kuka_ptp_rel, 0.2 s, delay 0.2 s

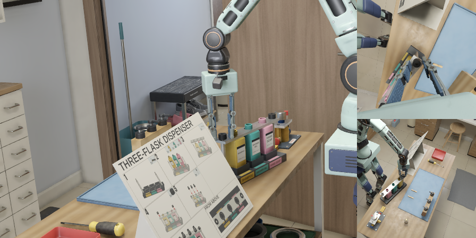R joints 13 21 14 118 -8 42 -120, 447 -11 169, 0 -1 -100, 81 58 0, 36. Torso joints 439. Base. Camera -252 1525 694, 46 -84 -27, -88 -46 -8

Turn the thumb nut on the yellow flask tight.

PTP_REL {A1 0.00, A2 0.00, A3 0.01, A4 0.01, A5 -0.01, A6 0.00, A7 -0.11}
GRIP(0.4)
